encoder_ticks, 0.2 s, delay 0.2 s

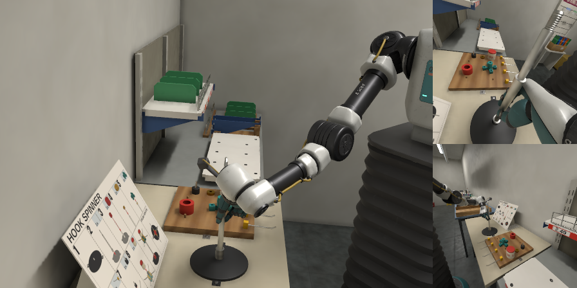R joints 45 -3 34 -31 -110 169, 496 -316 129, 13 -34 -93, -95 -32 -1, 7, tips 16 34 124, 24 54 125, 6 58 125, -11 43 56, -22 42 51. Torso joints 449. Base. Camera 1223 509 764, -60 -72 -35, -78 62 6
2560,2010,2432,1699,802,3974,7,16,34,124,24,54,125,6,58,125,-11,43,56,-22,42,51,449,0,0,2048

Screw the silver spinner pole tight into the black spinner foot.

2547,2006,2455,1688,797,3953,0,16,38,123,24,53,124,6,56,124,-11,43,56,-22,42,51,449,0,0,2048
